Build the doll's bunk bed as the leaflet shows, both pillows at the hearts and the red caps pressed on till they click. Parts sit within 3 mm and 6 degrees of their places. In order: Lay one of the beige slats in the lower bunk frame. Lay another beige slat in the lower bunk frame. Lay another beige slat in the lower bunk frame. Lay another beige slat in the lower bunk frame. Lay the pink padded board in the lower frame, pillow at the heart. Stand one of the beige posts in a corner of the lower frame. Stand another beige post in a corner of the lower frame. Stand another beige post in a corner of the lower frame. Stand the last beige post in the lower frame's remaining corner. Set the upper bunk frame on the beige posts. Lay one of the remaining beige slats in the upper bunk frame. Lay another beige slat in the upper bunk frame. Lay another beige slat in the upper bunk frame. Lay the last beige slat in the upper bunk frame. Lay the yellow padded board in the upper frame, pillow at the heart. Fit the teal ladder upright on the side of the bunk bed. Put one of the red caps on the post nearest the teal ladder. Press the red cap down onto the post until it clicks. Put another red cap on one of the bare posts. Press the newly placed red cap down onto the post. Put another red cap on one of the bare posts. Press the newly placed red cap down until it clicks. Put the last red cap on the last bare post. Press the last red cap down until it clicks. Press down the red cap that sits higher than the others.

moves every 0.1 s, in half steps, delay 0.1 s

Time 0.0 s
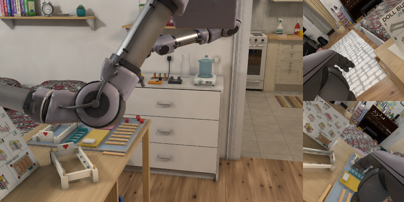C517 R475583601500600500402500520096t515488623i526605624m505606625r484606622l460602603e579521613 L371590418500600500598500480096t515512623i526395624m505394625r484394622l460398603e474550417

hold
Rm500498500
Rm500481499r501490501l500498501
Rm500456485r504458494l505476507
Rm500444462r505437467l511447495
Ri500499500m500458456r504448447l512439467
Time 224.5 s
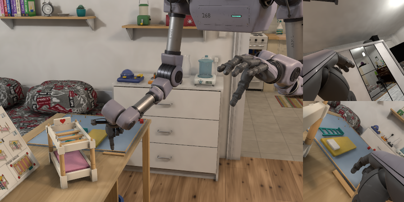C517 R456646589502599512486489598050t515502624i524590625m505543574r489540566l473537559e519575606 L549549454429554454534583545096t515512623i526395624m505394625r484394622l460398603e633573549

hold
hold
R509510516502502501500
R517520533503504502500
R526530548508506503500
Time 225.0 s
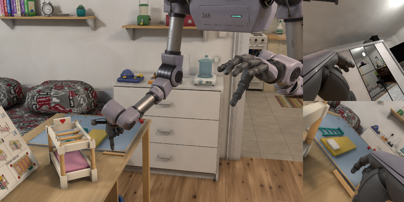C517 R457647591501599512487488598050t515502624i524590625m505543574r489540566l473537559e520575608 L549549454429554454534583545096t515512623i526395624m505394625r484394622l460398603e634573549

R527534554508506503500
R528536555508506503500
R527532554507506504500
R523526542507504504500
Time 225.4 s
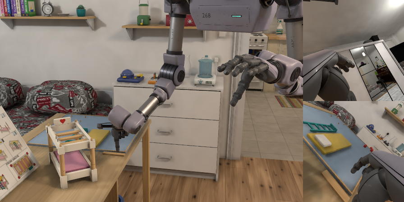C517 R461653601500599517491483598050t515502624i524590625m505543574r489540566l473537559e522575612 L549549454429554454534583545096t515512623i526395624m505394625r484394622l460398603e634573549

R518520531
R511512517503502499500
R503504507
hold
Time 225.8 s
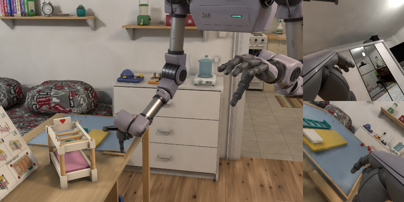C517 R465657608499598521494479598050t515502624i524590625m505543574r489540566l473537559e524575615 L549549454429554454534583545096t515512623i526395624m505394625r484394622l460398603e634573549

hold
R500514500
R497528501502500501500
R498528499
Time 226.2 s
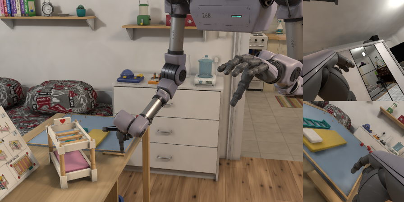C517 R465659608499598521494479598050t515502624i524590625m505543574r489540566l473537559e523575613 L549549454429554454534583545096t515512623i526395624m505394625r484394622l460398603e634573549

R500520500
R501510506
R503502509
R503494509
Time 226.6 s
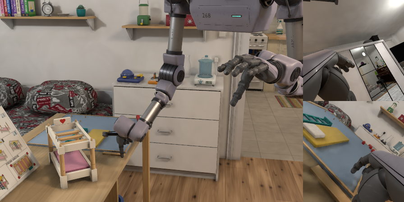C517 R465663609499598521494478597050t515502624i524590625m505543574r489540566l473537559e522575612 L549549454429554454534583545096t515512623i526395624m505394625r484394622l460398603e634573549

R501488506
R499478502
R500472500
R500480500
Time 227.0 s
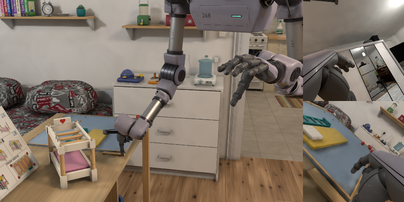C517 R465659610499598521494479598050t515502624i524590625m505543574r489540566l473537559e524575615 L549549454429554454534583545096t515512623i526395624m505394625r484394622l460398603e634573549

hold
hold
hold
hold
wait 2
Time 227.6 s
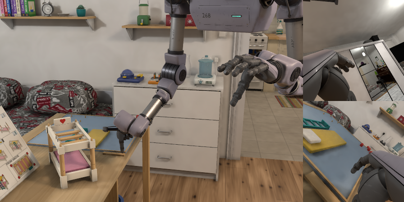C517 R465658610499598521494479597050t515502624i524590625m505543574r489540566l473537559e524575615 L549549454429554454534583545096t515512623i526395624m505394625r484394622l460398603e634573549

hold
R489498502500490500500
R479494503500480500500
R468492505500472500500
R462490506500468500500
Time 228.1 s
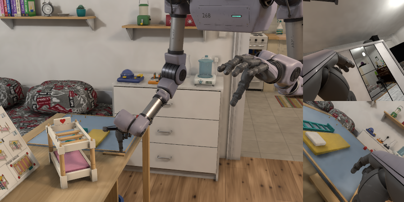C517 R462657610497598521485479597050t515502624i524590625m505543574r489540566l473537559e524575616 L549549454429554454534583545096t515512623i526395624m505394625r484394622l460398603e634573549

R458490506499464502500
R459490504499462502500
R461490505500462500500
R458490506500462500500
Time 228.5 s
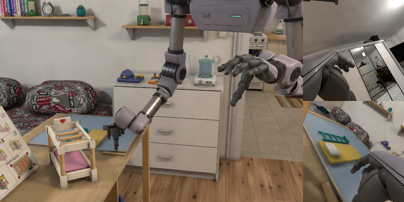C517 R453655611492598519461479590050t515502624i524590625m505543574r489540566l473537559e524574621 L549549454429554454534583545096t515512623i526395624m505394625r484394622l460398603e634573549

R458492506500462500500
R458494506499462502500
R460498507497464501500
R460502507498464499500
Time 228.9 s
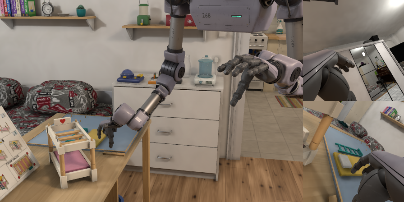C517 R443654612487598516436479574050t515502624i524590625m505543574r489540566l473537559e523573629 L549549454429554454534583545096t515512623i526395624m505394625r484394622l460398603e634573549

R460506507500464500500
R462510506499464502500
R463512504499466502500
R465512506500468500500
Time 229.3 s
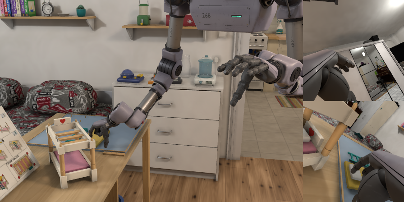C517 R435656613483598512419479555050t515502624i524590625m505543574r489540566l473537559e520571634 L549549454429554454534583545096t515512623i526395624m505394625r484394622l460398603e634573549

R471510504500474500500
R479508503498482499500
R490506501497490501500
hold
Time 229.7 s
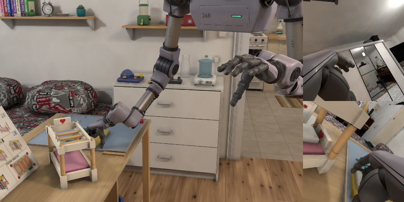C517 R430657613482598509412480544050t515502624i524590625m505543574r489540566l473537559e517570636 L549549454429554454534583545096t515512623i526395624m505394625r484394622l460398603e634573549

hold
hold
R499514502
R499526502502502501500
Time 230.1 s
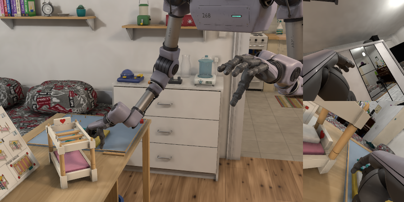C517 R430658614482598509412480543050t515502624i524590625m505543574r489540566l473537559e517570636 L549549454429554454534583545096t515512623i526395624m505394625r484394622l460398603e634573549

R500528500
R501520498
R504510501
R509502501
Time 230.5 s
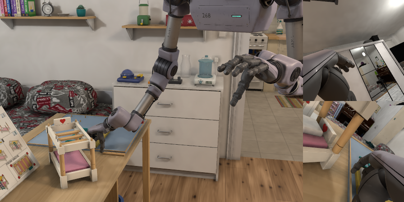C517 R430663614481598510413479544050t515502624i524590625m505543574r489540566l473537559e516571633 L549549454429554454534583545096t515512623i526395624m505394625r484394622l460398603e634573549

R509496501
R504490501
R501478498
R500470500
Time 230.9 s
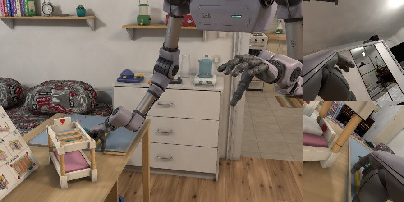C517 R432661614481598509413479544050t515502624i524590625m505543574r489540566l473537559e517571634 L549549454429554454534583545096t515512623i526395624m505394625r484394622l460398603e634573549

R500480500
hold
hold
R500500500
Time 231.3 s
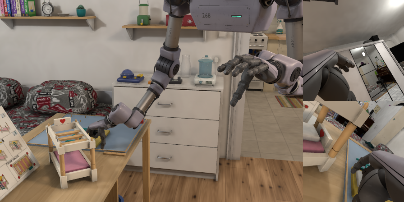C517 R432658613481598510413479544050t515502624i524590625m505543574r489540566l473537559e518570636 L549549454429554454534583545096t515512623i526395624m505394625r484394622l460398603e634573549

hold
R497498501
R496498499500498500500
hold
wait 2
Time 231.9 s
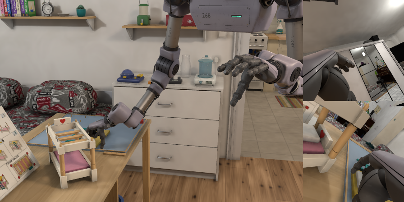C517 R431657613481598509412479543050t515502624i524590625m505543574r489540566l473537559e518570637 L549549454429554454534583545096t515512623i526395624m505394625r484394622l460398603e634573549

R500514500
R500526500498502499500
R500528500
R500520500
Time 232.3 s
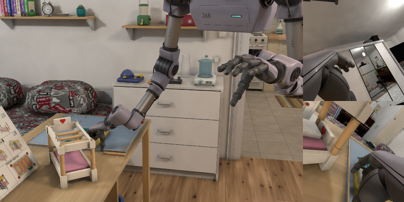C517 R431661613482598509412480544050t515502624i524590625m505543574r489540566l473537559e517571635 L549549454429554454534583545096t515512623i526395624m505394625r484394622l460398603e634573549

R506510502
R509502501
R509496501
R504488501
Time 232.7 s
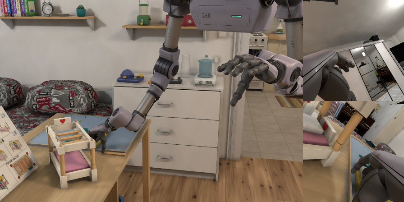C517 R432663614482598509412480544050t515502624i524590625m505543574r489540566l473537559e517571633 L549549454429554454534583545096t515512623i526395624m505394625r484394622l460398603e634573549

R501478498
R500472500
R500480500
hold
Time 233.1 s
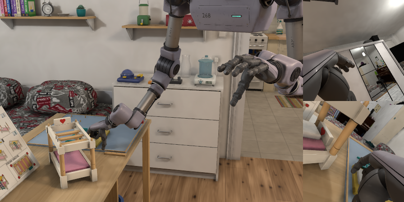C517 R433658613482598509412480544050t515502624i524590625m505543574r489540566l473537559e518570636 L549549454429554454534583545096t515512623i526395624m505394625r484394622l460398603e634573549

hold
R498500499
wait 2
R499500497500490500500
R496500495500480500500
